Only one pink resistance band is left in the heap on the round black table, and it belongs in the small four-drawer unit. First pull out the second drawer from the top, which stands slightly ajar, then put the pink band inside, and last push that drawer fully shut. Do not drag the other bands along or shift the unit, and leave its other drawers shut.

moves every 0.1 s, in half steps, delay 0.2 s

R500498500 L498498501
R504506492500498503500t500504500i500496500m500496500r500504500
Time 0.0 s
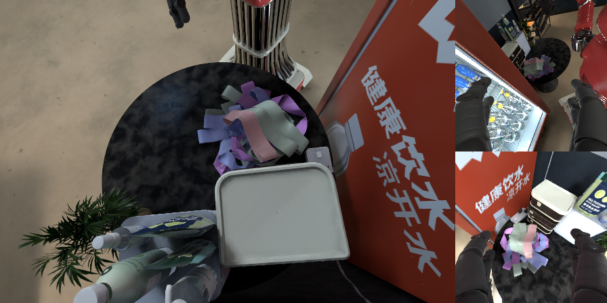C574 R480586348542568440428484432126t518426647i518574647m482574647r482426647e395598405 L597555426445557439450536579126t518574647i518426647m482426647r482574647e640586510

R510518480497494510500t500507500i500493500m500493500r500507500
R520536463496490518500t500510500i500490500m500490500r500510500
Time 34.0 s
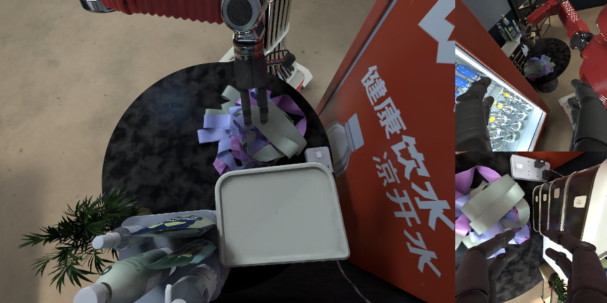C574 R499633310505590456509456411050t519467647i518532647m482533647r482467647e419584365 L597555426445557439450536579126t518574647i518426647m482426647r482574647e640586510

hold
hold
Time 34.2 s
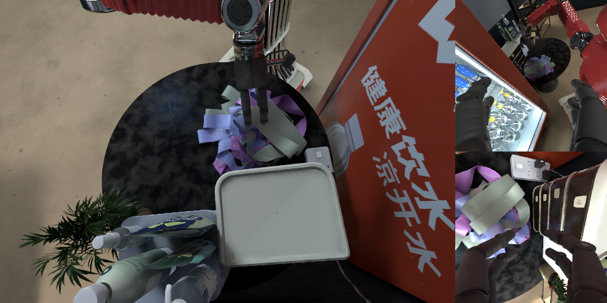C574 R499633310505590456509456411050t519467647i518532647m482533647r482467647e419584365 L597555426445557439450536579126t518574647i518426647m482426647r482574647e640586510

hold
hold
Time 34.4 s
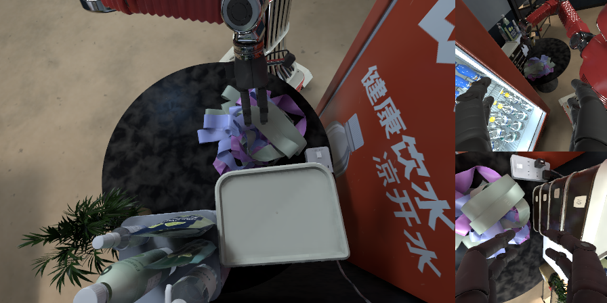C574 R499633310505590456509456411050t519467647i518532647m482533647r482467647e419584365 L597555426445557439450536579126t518574647i518426647m482426647r482574647e640586510

hold
hold
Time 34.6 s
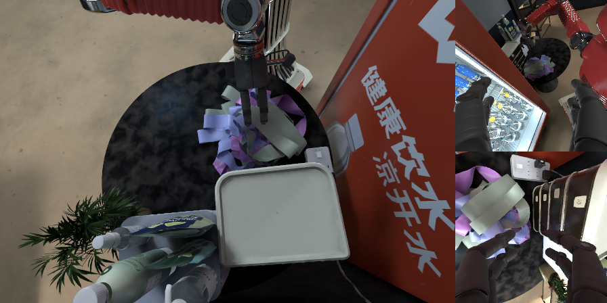C574 R499633310505590456509456411050t519467647i518532647m482533647r482467647e419584365 L597555426445557439450536579126t518574647i518426647m482426647r482574647e640586510

done
